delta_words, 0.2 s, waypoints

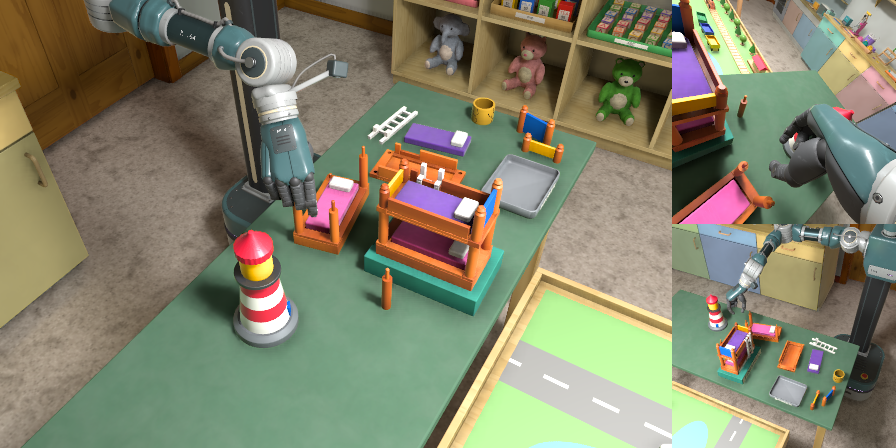R -60 681 740, 16 99 2, 11 0 -99, 17, tips 16 23 124, 16 66 124, 6 44 73, -10 41 65, -21 40 59. Base. Camera 832, -2 70 71, 100 3 0

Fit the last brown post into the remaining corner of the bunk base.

R right 22 down 10 near 21 tipaway 1 cw 3 tipright 9 close 5t500502500i499502500m500500501r500500500l500499500 B500500500
